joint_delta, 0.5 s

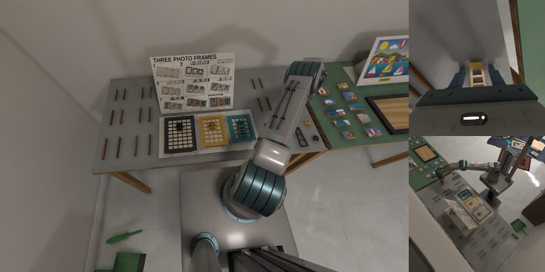R joints 33 77 -21 53 25 54 -37, 562 -451 6, -1 0 -100, -29 -96 1, 54. Torso joints 615. Base. Head -6 62. Camera -12 143 797, 47 -5 -88, -10 -99 0

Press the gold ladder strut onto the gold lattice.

R500500500500500500500446 B500500500
